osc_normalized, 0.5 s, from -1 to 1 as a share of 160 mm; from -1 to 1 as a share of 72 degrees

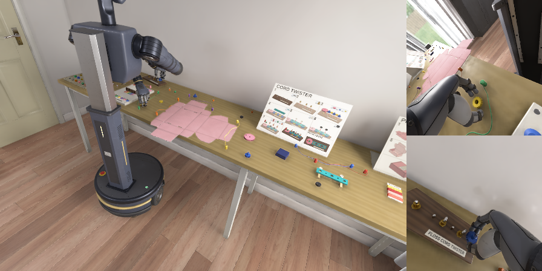R 580 -1 48, 0 0 -100, 91 -42 0, 23, tips 15 27 124, 24 65 126, 7 65 125, -10 41 59, -22 40 54. L 177 -63 17, 0 0 -100, 57 82 0, 38, tips 14 -20 124, 24 -73 126, 6 -74 125, -10 -40 66, -21 -39 59. Base. Camera -963 -806 723, 79 19 -59, 29 -95 8

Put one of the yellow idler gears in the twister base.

[-0.001, -0.003, -0.077, 0.000, 0.000, 0.000, 0.84, 0.000, 0.000, 0.000, 0.000, 0.000, 0.000, 0.000, 0.000, 0.000, 0.000, 0.000, 0.000, 0.000, 0.000, 0.000, 0.002, 0.002, -0.009, 0.000, 0.000, 0.000, 0.20, 0.000, 0.000, 0.000, 0.000, 0.000, 0.000, 0.000, 0.000, 0.000, 0.000, 0.000, 0.000, 0.000, 0.000, 0.000, 0.000, 0.000, 0.000]
